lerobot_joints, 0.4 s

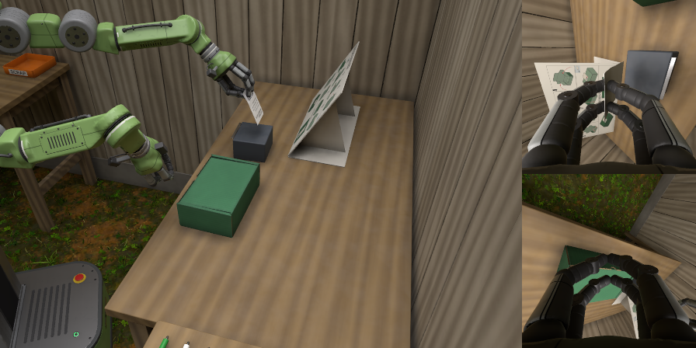R joints 12 -27 76 55 62 -109 -60, 533 -179 928, 31 40 -86, 1 91 42, 0, tips 19 -8 145, 18 5 146, -18 9 146, -18 -4 146. L joints -3 42 32 19 40 -62 -17, 826 74 1000, 61 -35 -71, -62 35 -71, 0, tips 18 3 145, 18 -7 146, -18 -7 146, -18 3 144. Torso joints 754. Base. Camera 535 -1131 1640, 21 76 -61, 96 -27 0
{"right_j1.pos": 12.3, "right_j2.pos": -26.7, "right_j3.pos": 76.1, "right_j4.pos": 54.5, "right_j5.pos": 62.2, "right_j6.pos": -109.0, "right_j7.pos": -59.7, "right_grip.pos": 0, "right_thumb_x.pos": 18.6, "right_thumb_y.pos": -8.0, "right_thumb_z.pos": 145.5, "right_index_x.pos": 18.4, "right_index_y.pos": 4.8, "right_index_z.pos": 146.1, "right_middle_x.pos": -18.4, "right_middle_y.pos": 8.6, "right_middle_z.pos": 145.8, "right_ring_x.pos": -18.4, "right_ring_y.pos": -4.5, "right_ring_z.pos": 145.6, "left_j1.pos": -3.3, "left_j2.pos": 41.9, "left_j3.pos": 31.7, "left_j4.pos": 19.2, "left_j5.pos": 40.1, "left_j6.pos": -62.4, "left_j7.pos": -17.0, "left_grip.pos": 0, "left_thumb_x.pos": 18.4, "left_thumb_y.pos": 3.2, "left_thumb_z.pos": 144.6, "left_index_x.pos": 18.4, "left_index_y.pos": -7.3, "left_index_z.pos": 146.2, "left_middle_x.pos": -18.4, "left_middle_y.pos": -7.3, "left_middle_z.pos": 145.9, "left_ring_x.pos": -18.4, "left_ring_y.pos": 3.1, "left_ring_z.pos": 143.9, "t1.pos": 753.7, "forward.pos": 0.0, "left.pos": 0.0, "turn_left.pos": 0.0}

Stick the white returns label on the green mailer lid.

{"right_j1.pos": 12.7, "right_j2.pos": -26.4, "right_j3.pos": 76.3, "right_j4.pos": 53.9, "right_j5.pos": 62.3, "right_j6.pos": -109.0, "right_j7.pos": -58.1, "right_grip.pos": 0, "right_thumb_x.pos": 18.6, "right_thumb_y.pos": -6.1, "right_thumb_z.pos": 145.1, "right_index_x.pos": 18.4, "right_index_y.pos": 1.3, "right_index_z.pos": 145.0, "right_middle_x.pos": -18.4, "right_middle_y.pos": 5.0, "right_middle_z.pos": 144.4, "right_ring_x.pos": -18.4, "right_ring_y.pos": -1.2, "right_ring_z.pos": 144.0, "left_j1.pos": -3.8, "left_j2.pos": 40.8, "left_j3.pos": 32.8, "left_j4.pos": 19.6, "left_j5.pos": 39.7, "left_j6.pos": -62.6, "left_j7.pos": -16.2, "left_grip.pos": 0, "left_thumb_x.pos": 17.8, "left_thumb_y.pos": -8.0, "left_thumb_z.pos": 138.6, "left_index_x.pos": 18.4, "left_index_y.pos": 17.0, "left_index_z.pos": 131.7, "left_middle_x.pos": -18.4, "left_middle_y.pos": 14.7, "left_middle_z.pos": 133.6, "left_ring_x.pos": -18.4, "left_ring_y.pos": -13.9, "left_ring_z.pos": 134.8, "t1.pos": 753.6, "forward.pos": 0.0, "left.pos": -0.3, "turn_left.pos": 0.0}
